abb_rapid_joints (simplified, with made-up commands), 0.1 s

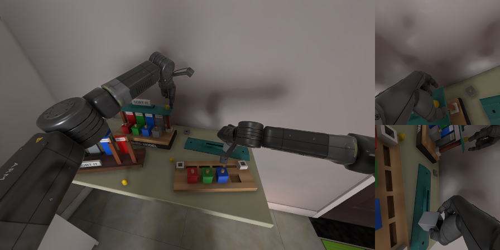R joints 100 45 -99 114 45 -68 31, 549 -179 91, 33 -42 -85, 79 61 1, 21, tips 15 21 124, 15 69 125, 7 45 62, -10 42 56, -22 41 51. L joints 105 11 -80 47 67 -77 39, 703 95 221, 0 0 -100, -100 -4 0, 35, tips 15 -12 124, 15 -81 125, 6 -43 74, -10 -40 66, -22 -39 60. Torso joints 255. Base. Camera 121 1 501, 81 2 -58, 3 -100 0
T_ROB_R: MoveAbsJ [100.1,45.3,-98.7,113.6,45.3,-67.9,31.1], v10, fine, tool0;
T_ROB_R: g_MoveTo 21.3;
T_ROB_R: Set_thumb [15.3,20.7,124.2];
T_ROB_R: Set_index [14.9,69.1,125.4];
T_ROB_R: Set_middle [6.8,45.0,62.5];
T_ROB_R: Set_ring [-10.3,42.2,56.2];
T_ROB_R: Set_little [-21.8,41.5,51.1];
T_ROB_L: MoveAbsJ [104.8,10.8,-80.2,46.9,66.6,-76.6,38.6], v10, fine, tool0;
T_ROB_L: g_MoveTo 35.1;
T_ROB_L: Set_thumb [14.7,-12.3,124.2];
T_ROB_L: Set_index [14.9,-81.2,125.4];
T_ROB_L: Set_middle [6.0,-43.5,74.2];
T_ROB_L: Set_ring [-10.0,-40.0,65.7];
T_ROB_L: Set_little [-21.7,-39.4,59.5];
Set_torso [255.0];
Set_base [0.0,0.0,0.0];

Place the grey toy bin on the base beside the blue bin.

T_ROB_R: MoveAbsJ [101.5,43.4,-99.3,119.4,44.7,-80.2,43.5], v300, fine, tool0;
T_ROB_R: g_MoveTo 6.2;
T_ROB_R: Set_thumb [16.1,31.8,122.2];
T_ROB_R: Set_index [16.6,58.5,122.8];
T_ROB_R: Set_middle [6.8,45.0,62.4];
T_ROB_R: Set_ring [-10.6,42.0,56.5];
T_ROB_R: Set_little [-21.1,40.6,51.7];
T_ROB_L: MoveAbsJ [105.0,10.8,-80.1,46.9,66.6,-76.8,38.6], v10, fine, tool0;
T_ROB_L: g_MoveTo 34.9;
T_ROB_L: Set_thumb [14.9,-12.8,124.2];
T_ROB_L: Set_index [15.1,-80.6,125.4];
T_ROB_L: Set_middle [6.5,-43.5,74.0];
T_ROB_L: Set_ring [-10.0,-40.0,65.9];
T_ROB_L: Set_little [-21.5,-39.4,59.5];
Set_torso [253.9];
Set_base [0.0,0.1,0.0];
